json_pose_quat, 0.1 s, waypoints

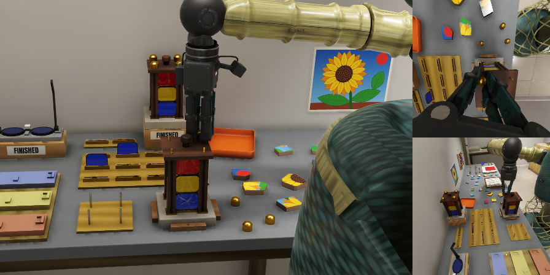R 584 195 977, 0 0 -100, -94 34 0, 16. Base. Camera -481 383 1426, 90 -17 -40, -17 -98 3
{"arm": {"position": [0.584, 0.195, 0.977], "rotation": [0.003, 0.573, -0.819, 0.001], "gripper": 0.016}, "base": [0.000, 0.000, 0.000]}

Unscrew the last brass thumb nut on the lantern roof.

{"arm": {"position": [0.584, 0.197, 0.976], "rotation": [0.002, 0.590, -0.807, -0.001], "gripper": 0.023}, "base": [0.001, 0.000, 0.000]}
